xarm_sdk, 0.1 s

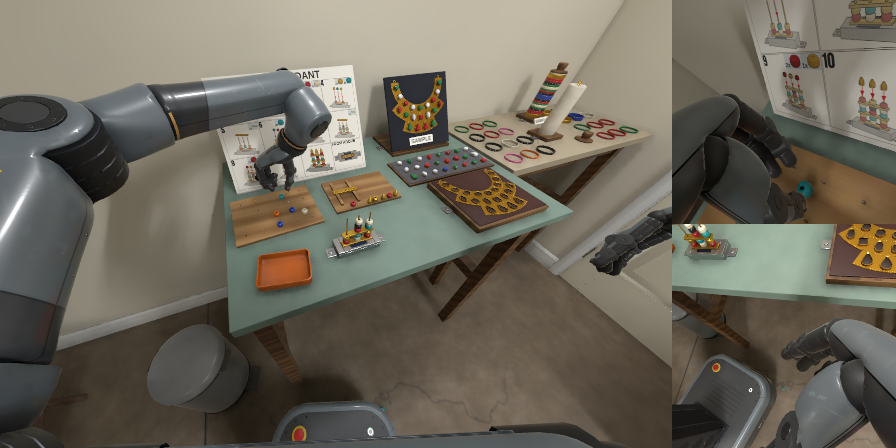R 265 -435 1015, -60 47 -65, 79 25 -56, 96, tips 17 -13 122, 29 106 123, 6 107 125, -18 107 121. L 632 130 905, 1 0 -100, -23 -97 0, 23, tips 17 -27 123, 25 -66 124, 6 -66 124, -13 -40 67. Base. Head -2 46. Camera 130 -3 1268, 69 -2 -72, -4 -100 0
right.set_servo_cartesian([264.9, -434.8, 1014.6, -139.2, -31.3, 83.4])
right.set_gripper_position(850)
right.move_thumb(16.9, -12.7, 121.9)
right.move_index(29.1, 106.0, 123.5)
right.move_middle(5.6, 107.0, 124.6)
right.move_ring(-18.0, 106.8, 121.1)
left.set_servo_cartesian([631.6, 130.4, 905.0, -179.9, -0.4, -13.4])
left.set_gripper_position(204)
left.move_thumb(16.9, -26.8, 123.3)
left.move_index(25.3, -66.2, 124.3)
left.move_middle(5.6, -66.5, 124.1)
left.move_ring(-13.1, -40.2, 66.6)
base.move(0.0, 0.0, 0.0)
head.move(-2.1, 46.1)

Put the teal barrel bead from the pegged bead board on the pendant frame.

right.set_servo_cartesian([265.1, -434.6, 1014.6, -139.2, -31.3, 83.4])
left.set_servo_cartesian([632.8, 131.2, 890.9, -179.9, -0.4, -17.4])
left.set_gripper_position(175)
left.move_thumb(16.9, -29.6, 123.3)
left.move_index(25.3, -65.3, 124.3)
left.move_middle(5.6, -65.8, 124.1)
left.move_ring(-13.2, -40.7, 67.0)
